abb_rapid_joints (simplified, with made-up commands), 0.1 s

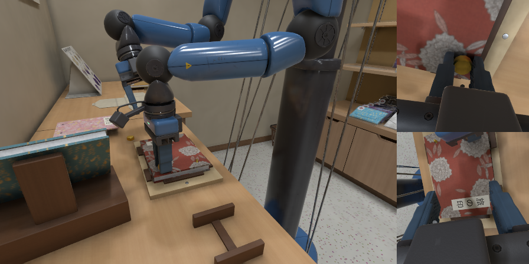R joints -30 12 86 31 -100 -66, 387 90 156, -30 41 -86, 95 23 -22, 66. L joints -1 -11 98 0 -87 -160, 362 213 47, 0 0 -100, -32 95 0, 24. Torso joints 845. Base. Camera 348 662 323, -14 -90 -40, -99 16 0
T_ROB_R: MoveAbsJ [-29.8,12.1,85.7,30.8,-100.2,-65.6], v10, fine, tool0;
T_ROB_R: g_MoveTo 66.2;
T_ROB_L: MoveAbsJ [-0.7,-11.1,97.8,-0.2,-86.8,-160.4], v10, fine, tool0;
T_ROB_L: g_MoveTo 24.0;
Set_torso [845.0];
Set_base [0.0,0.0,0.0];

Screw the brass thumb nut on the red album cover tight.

T_ROB_L: MoveAbsJ [-0.7,-11.0,97.7,-0.2,-86.7,-165.4], v10, fine, tool0;
T_ROB_L: g_MoveTo 35.0;
